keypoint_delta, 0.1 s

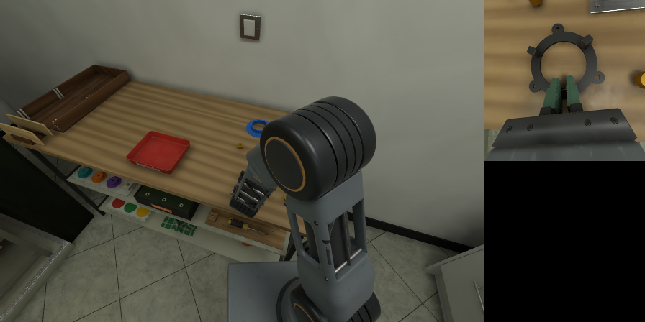R 35 635 399, 12 75 65, 98 0 -18, 11. Base. Head -2 50. Camera 661, 0 77 64, 100 0 0

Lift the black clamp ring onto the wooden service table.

R500500500484500503517500497 B500500500 E501500
